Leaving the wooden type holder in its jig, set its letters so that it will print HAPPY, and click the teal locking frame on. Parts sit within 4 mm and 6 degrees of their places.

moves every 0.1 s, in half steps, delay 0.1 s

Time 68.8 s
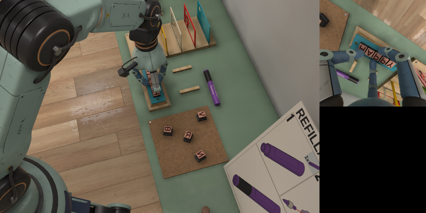C559 R481731406503599487474513596034t500471633i518513649m481514648e443616355

Ri509497497m495495496
Ri507495497m496493496
Ri501499500m499499500
Rt500493507i514510501m485511502
R500490500t500477513i525517501m473519502
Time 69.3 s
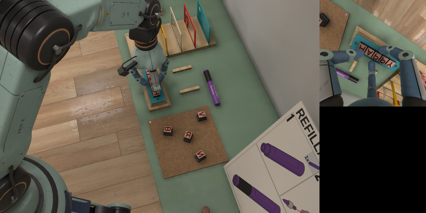C559 R481730406503599487474514596037t500470633i523511646m478510645e443616355

R500474500
R498452500t500482506
R496434499t500492502
R486424500
R477428503
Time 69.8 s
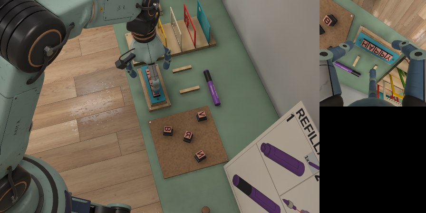C559 R480719406504599487474514596095t500445646i548527647m452528647e438611350

R477444503
R484468502
R492486501
hold
hold
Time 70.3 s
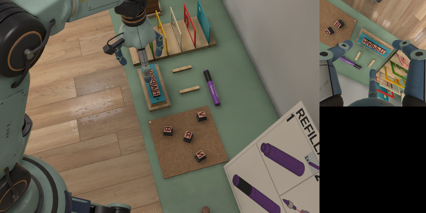C559 R476708407504599487474514596096t500444646i548527647m451528647e435608347

hold
hold
hold
hold
hold
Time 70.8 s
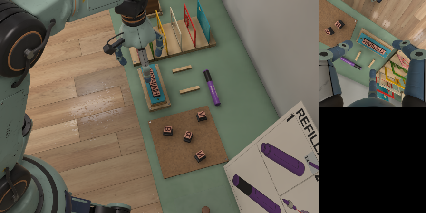C559 R476708407504599487474514596096t500444646i548527647m451528647e435608347

hold
hold
hold
hold
hold
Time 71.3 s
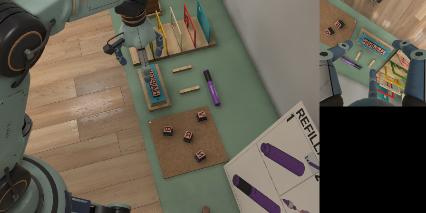C559 R476708407504599487474514596096t500444646i548527647m451528647e435608347

done
